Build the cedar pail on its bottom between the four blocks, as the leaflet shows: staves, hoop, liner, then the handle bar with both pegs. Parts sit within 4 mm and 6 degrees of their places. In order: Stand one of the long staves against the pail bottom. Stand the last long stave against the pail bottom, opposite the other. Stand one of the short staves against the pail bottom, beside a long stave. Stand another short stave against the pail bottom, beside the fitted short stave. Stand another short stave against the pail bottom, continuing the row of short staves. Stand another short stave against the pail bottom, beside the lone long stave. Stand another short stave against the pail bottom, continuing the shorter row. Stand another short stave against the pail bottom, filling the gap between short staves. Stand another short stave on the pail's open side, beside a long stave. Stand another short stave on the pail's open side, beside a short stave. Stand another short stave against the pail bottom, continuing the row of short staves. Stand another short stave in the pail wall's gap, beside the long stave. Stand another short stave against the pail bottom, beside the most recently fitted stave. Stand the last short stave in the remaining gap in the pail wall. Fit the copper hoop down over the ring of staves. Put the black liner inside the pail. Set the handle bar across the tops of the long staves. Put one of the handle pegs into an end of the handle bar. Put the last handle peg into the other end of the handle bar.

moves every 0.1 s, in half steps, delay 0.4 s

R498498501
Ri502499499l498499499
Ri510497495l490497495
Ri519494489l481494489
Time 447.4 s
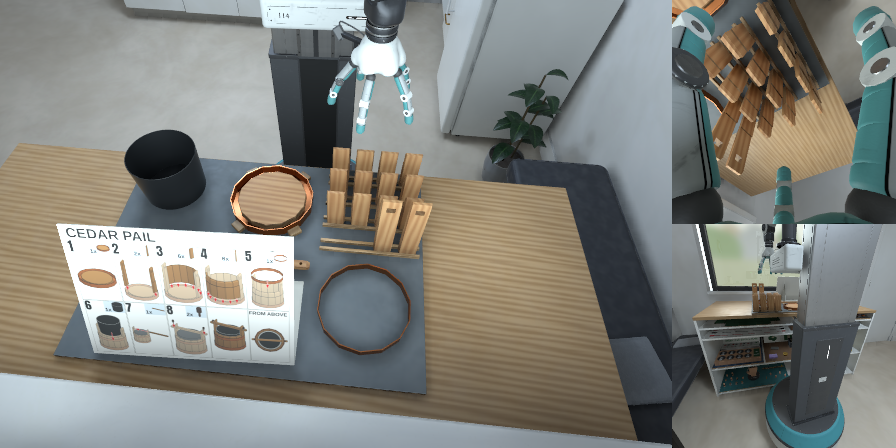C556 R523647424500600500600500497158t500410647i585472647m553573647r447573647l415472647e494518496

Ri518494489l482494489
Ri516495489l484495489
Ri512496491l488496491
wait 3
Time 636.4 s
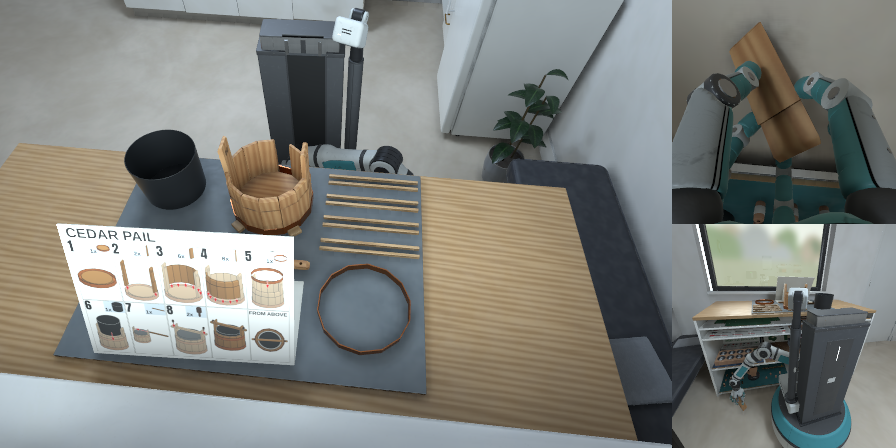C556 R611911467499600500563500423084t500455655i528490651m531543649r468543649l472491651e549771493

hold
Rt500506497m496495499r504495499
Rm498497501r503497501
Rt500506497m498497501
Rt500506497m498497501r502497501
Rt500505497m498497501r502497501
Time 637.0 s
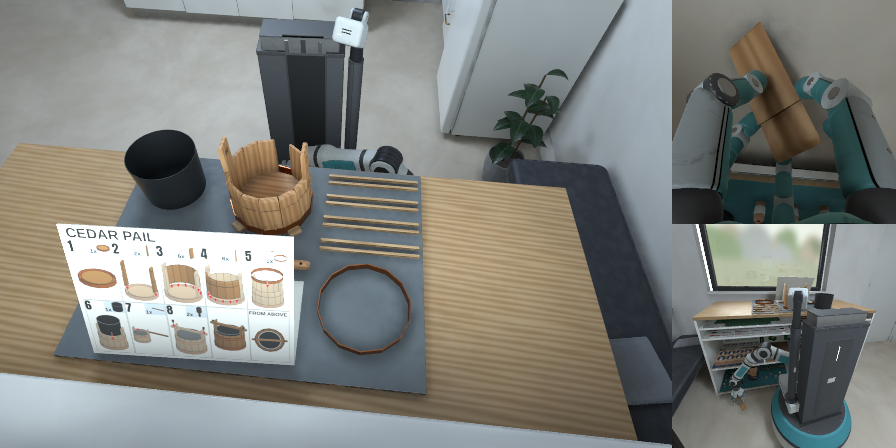C556 R611911467499600500563500423074t500462653i528490651m529540650r471539650l472491651e549771493

Rm497497501r502497501
Rm497496501r503497501
Rt500501499m496495500r503496500
hold
hold
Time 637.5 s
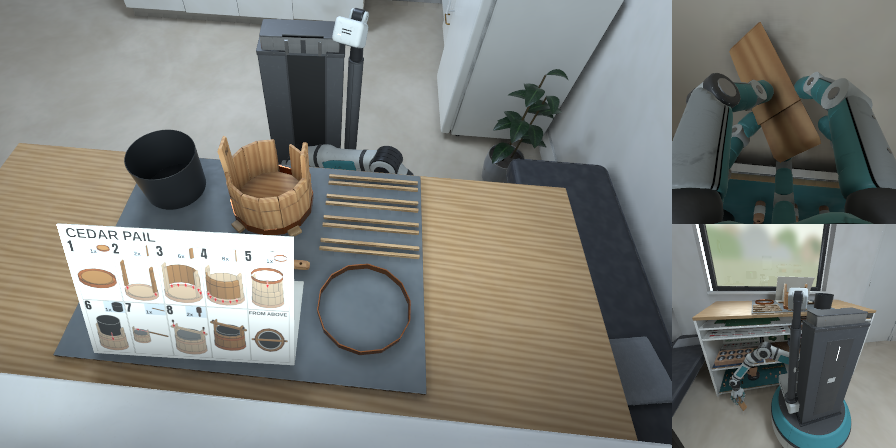C556 R611911467499600500563500423061t500471648i528490651m526535651r474535651l472491651e549771493

hold
hold
Rt500503498m495493498r505493498
Rm496494499r504495499
Rt500503498m496494499r503495500
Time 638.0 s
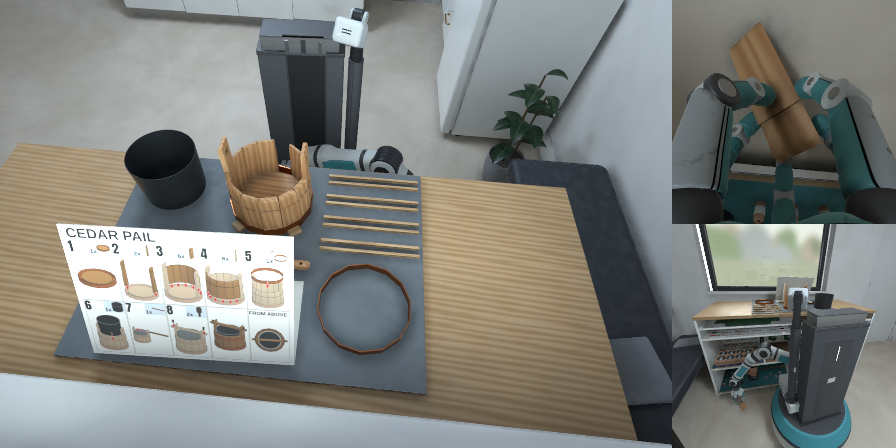C556 R611911467499600500563500423051t500474646i528490651m521530652r478531652l472491651e549771493

Rm497495499r503496500
Rm496495498r503495499
Rt500499501m496495499r504494499
Rt500497502m496495498r504494498
hold
hold
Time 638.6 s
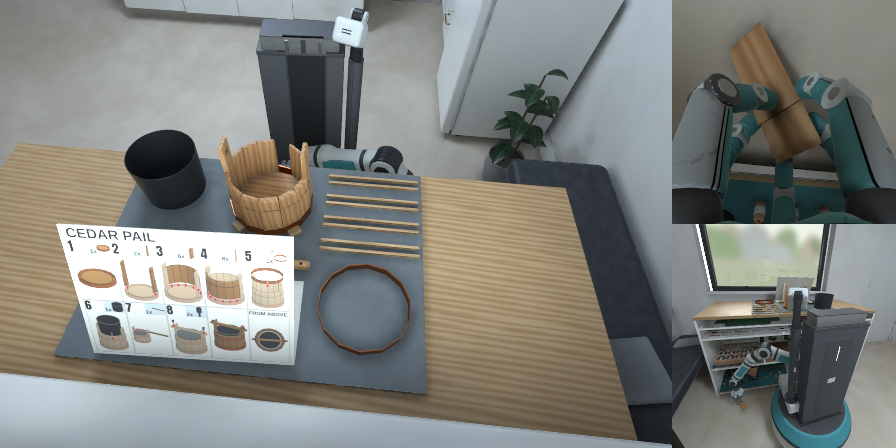C556 R611911467499600500563500423038t500478644i528490651m517523650r482525651l472491651e549771493

Rt500498501m498497500r504495498
Rm497496499
Rt500499501m497496499r504495499
R500498500501500498500i496501499m496495498r503495499
Rm496495498r504495498l504501499
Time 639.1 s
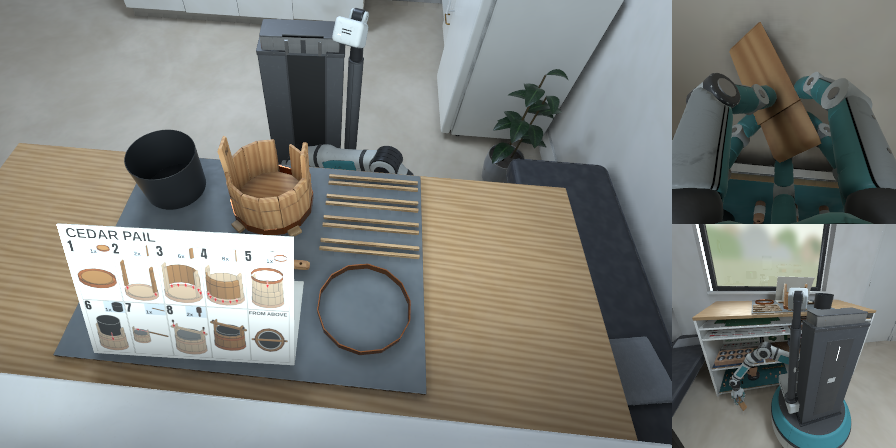C556 R611911467499600500563500423029t500475645i528490651m512517648r487518649l472491651e549771493

Ri495502499m496495498r504494497l505501499
Rm496494497r504494497
hold
hold
R497494503
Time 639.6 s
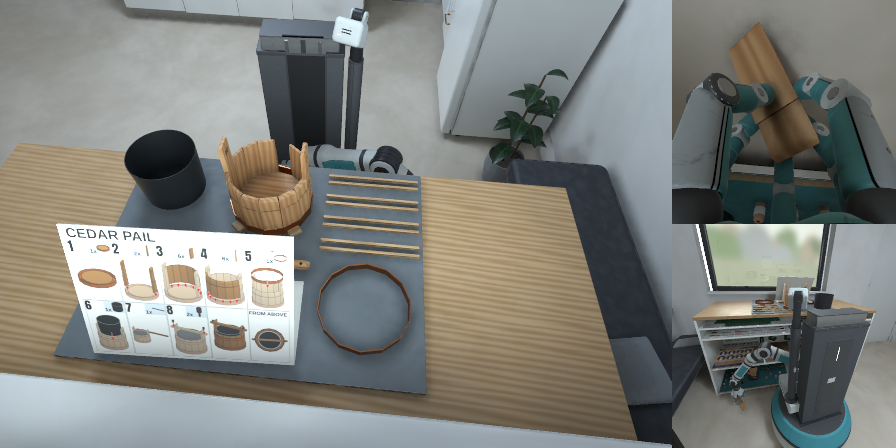C556 R611911467500600500563500423020t500473647i528490651m507511647r492511647l472491651e549771493

R495490505
R494486507t500503499
R494484507t500504499
R496484507t500504499i496500499
R496486507t500504499
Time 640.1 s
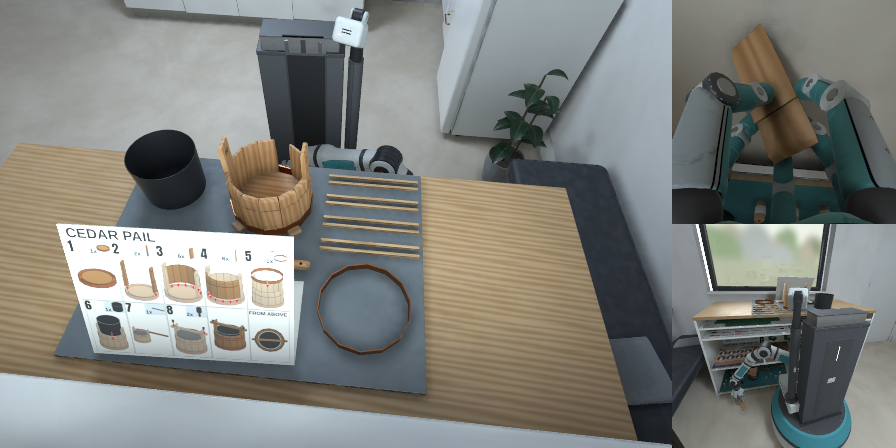C556 R611910468500600501563500423016t500473647i527491651m506508645r493508646l473491651e549770493

R494486507t500502499
R496486507
R496490505
R498496501
hold
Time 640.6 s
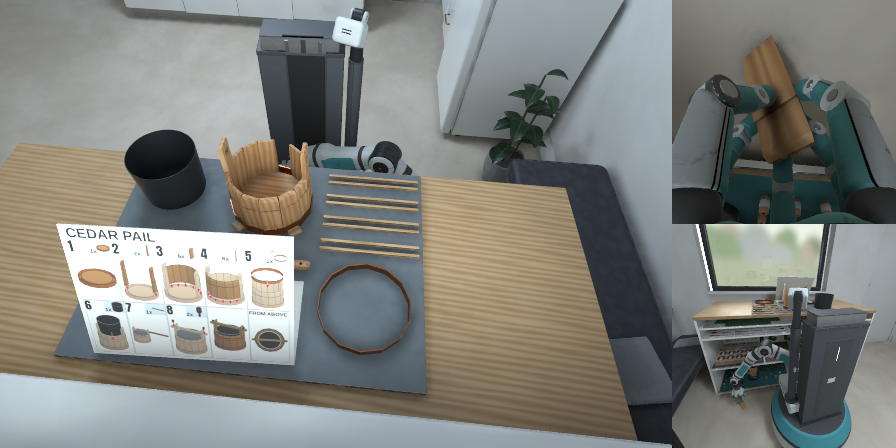C556 R609907469500600500563500423013t500475647i527491651m506507645r493507645l473492651e548767494

hold
Rt500505501
Rt500506500
hold
hold
Ri495499499l505499499
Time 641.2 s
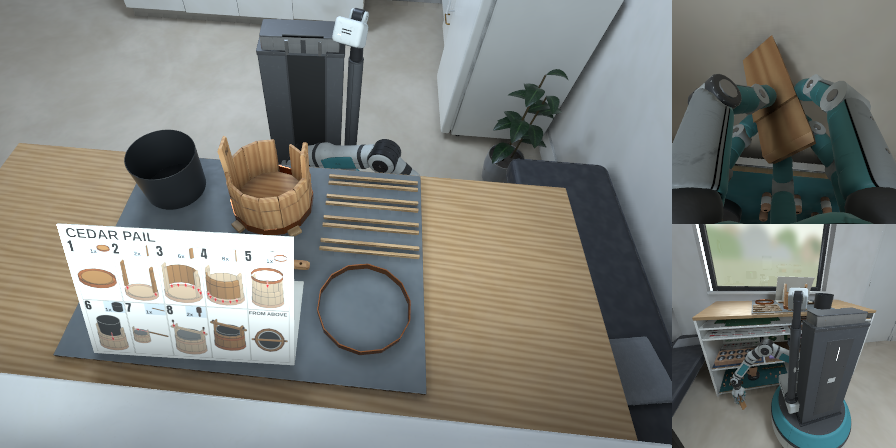C556 R609905470500600500563500423013t500475646i527491651m506507645r493507645l473492651e547765494

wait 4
R500502500
R500506500
R499508502
R496506505
R493502509
